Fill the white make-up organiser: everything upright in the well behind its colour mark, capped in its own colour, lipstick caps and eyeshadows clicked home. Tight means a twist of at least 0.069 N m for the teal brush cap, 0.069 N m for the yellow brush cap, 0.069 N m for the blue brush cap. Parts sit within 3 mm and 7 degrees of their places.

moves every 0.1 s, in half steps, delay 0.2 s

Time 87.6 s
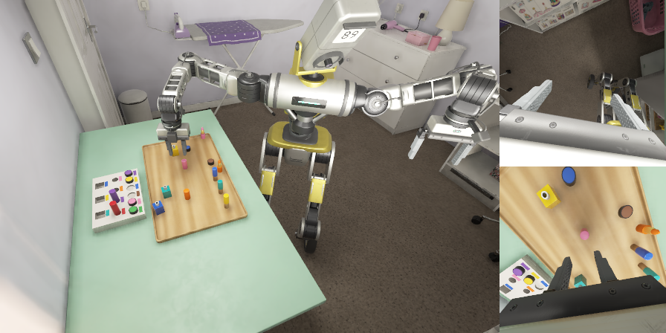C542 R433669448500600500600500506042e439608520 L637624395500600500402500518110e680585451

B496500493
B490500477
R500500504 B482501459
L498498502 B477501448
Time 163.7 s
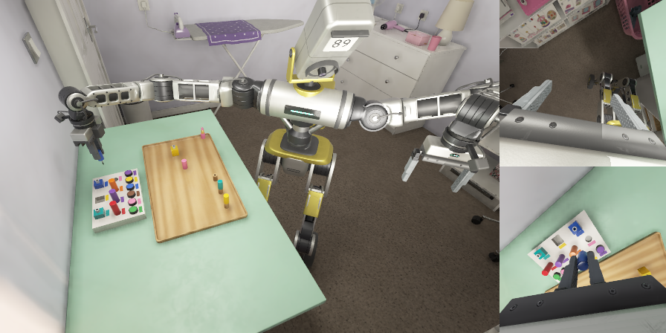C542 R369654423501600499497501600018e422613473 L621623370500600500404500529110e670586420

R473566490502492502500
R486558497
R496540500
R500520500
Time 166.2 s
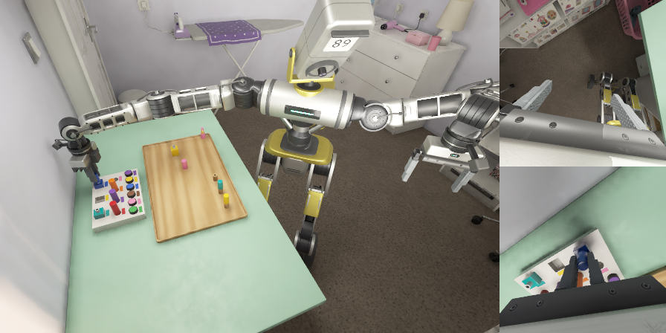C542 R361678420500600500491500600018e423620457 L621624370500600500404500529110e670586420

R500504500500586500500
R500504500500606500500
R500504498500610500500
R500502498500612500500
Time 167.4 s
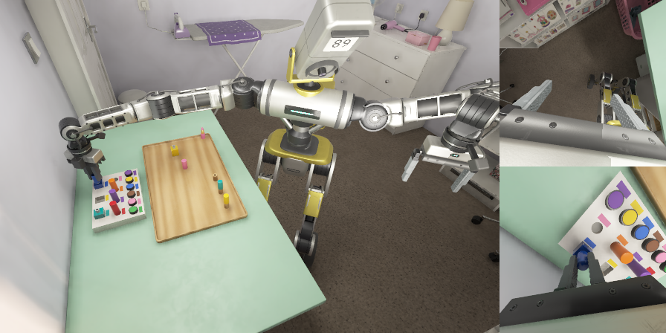C542 R361678420500600500596500474019e423621457 L621623370500600500404500529110e670586420

hold
R498502498500500502510
R498500498500500502509
hold
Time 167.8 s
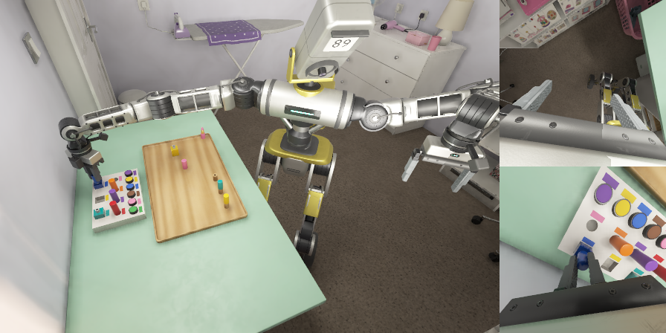C542 R361678420500600500593500463019e423621456 L621623370500600500404500529110e670586420

hold
R500500502500478500500
R500500500500438500500
R500500500500410500500
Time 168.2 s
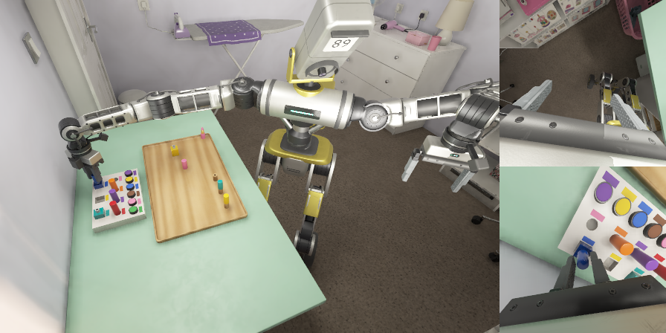C542 R361678419500600500593500464028e423621456 L621623370500600500404500529110e670586420

R500500500500400500500
R500500500500400500500
R500500500500400500500
R500500500500400500500
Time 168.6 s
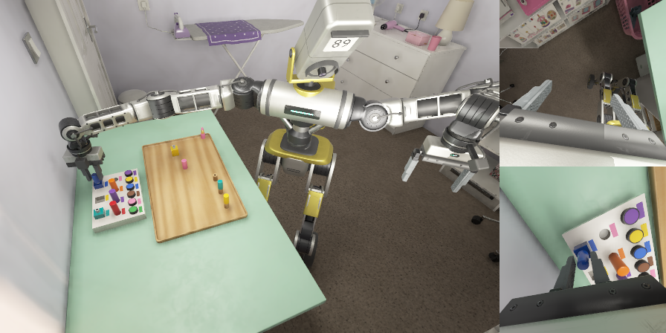C542 R361678419500600500596500528028e423621457 L621623370500600500404500529110e670586420

R500500500500400500500
R500500500500398500500
R500500500500398500500
R500500500500400500500
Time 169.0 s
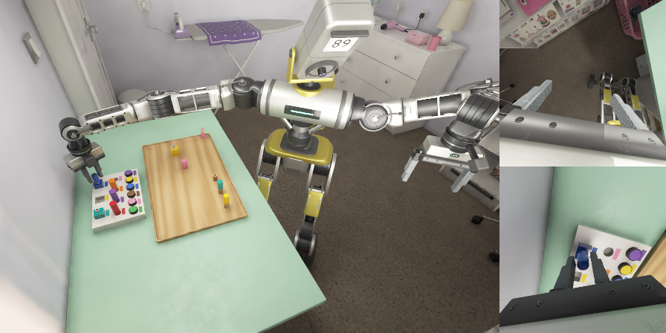C542 R361678419499600500552500585028e423620457 L621623370500600500404500529110e670586420

R500500500500400500500
R500500500500422500500
R500500500500462500500
hold
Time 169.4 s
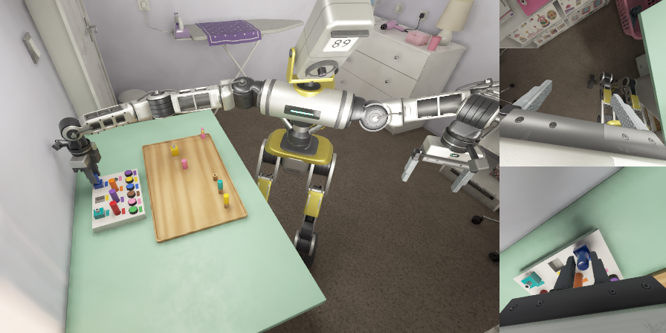C542 R361678419500600500482500598028e423620457 L621623370500600500404500529110e670586420

hold
R500500500500500500488
hold
hold
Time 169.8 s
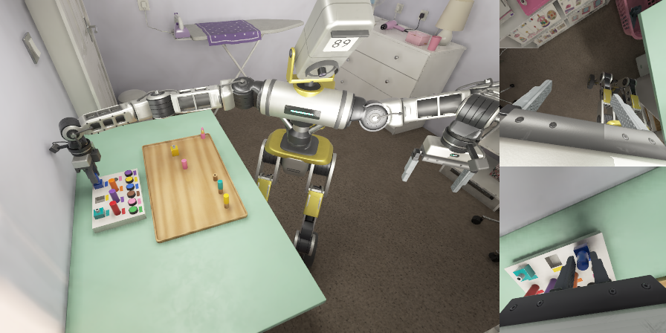C542 R361678419500600500473500596028e423620457 L621623370500600500404500529110e670586420

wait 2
R500502500
R500502500500522500500
R500502500500562500500
R500502500500590498500
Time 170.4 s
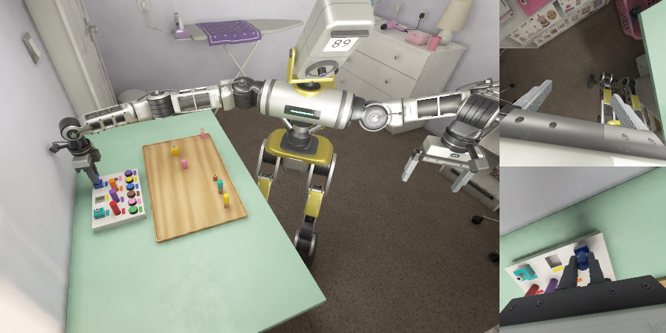C542 R361678419500600500474500597019e423620457 L621623370500600500404500529110e670586420

R500502500500598498500
R500502500500600500500
R500502500500600500500
R500502500500600500500
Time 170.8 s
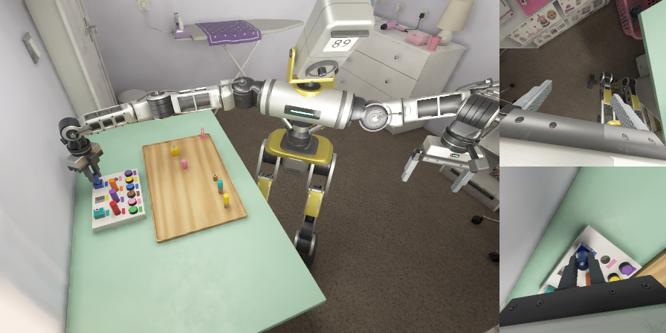C542 R361678420500600500537500593019e423620456 L621623370500600500404500529110e670586420

R500502498500602500500
R500502498500602500500
R500502498500600500500
R500502498500600500500
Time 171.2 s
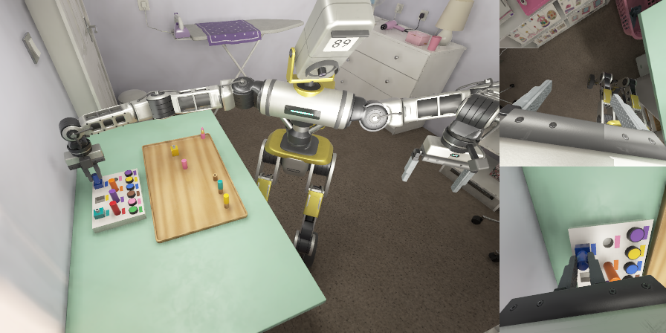C542 R361678420500600500590500543019e423621457 L621623370500600500404500529110e670586420

R500502498500600500500
R498502498498578500500
R498502500498538500500
hold
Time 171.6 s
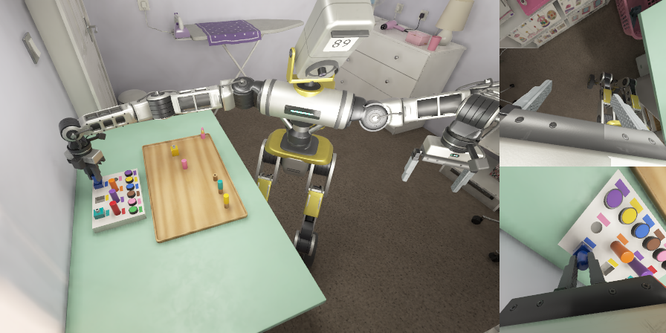C542 R361678420500600500596500472019e423621456 L621623370500600500404500529110e670586420

R500502500500502500500
hold
hold
R500502500500500500510
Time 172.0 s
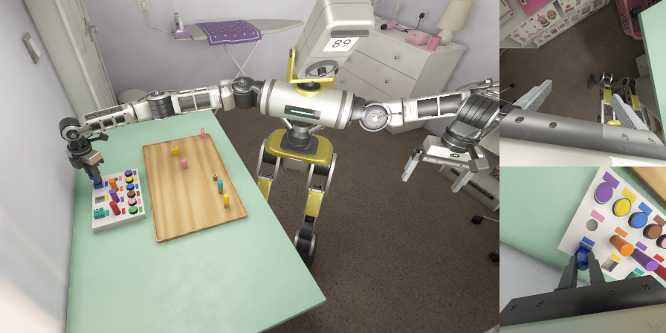C542 R361678420500600500593500463019e423621456 L621623370500600500404500529110e670586420

R500500500500500500509
hold
hold
R498500500500478500500
R498500500500438500500
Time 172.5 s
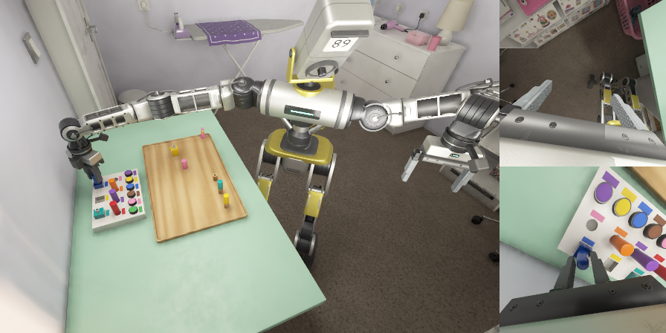C542 R361678419500600500593500463028e423621457 L621623370500600500404500529110e670586420

R500500498500410500500
R500500500500400500500
R500500500500398500500
R500500500500400500500
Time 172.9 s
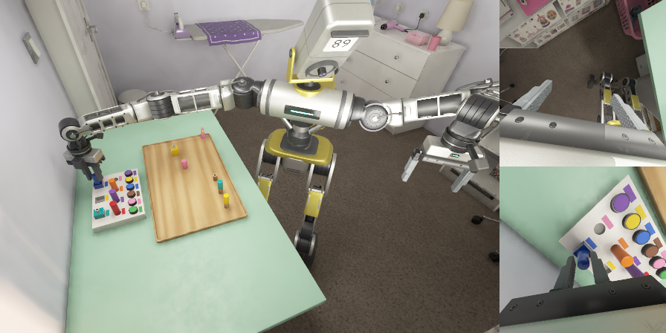C542 R361678419500600500600500500028e423621456 L621623370500600500404500529110e670586420

R500498500500400500500
R500500500500400500500
R500500500498400500500
R500500500500400500500
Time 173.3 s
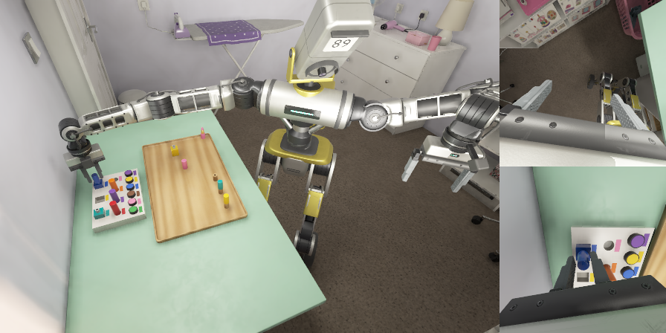C542 R361678419500600500573500568028e423620456 L621623370500600500404500529110e670586420

R500500500500400500500
R502500500500398500500
R500500500500422500500
R500500500500462500500
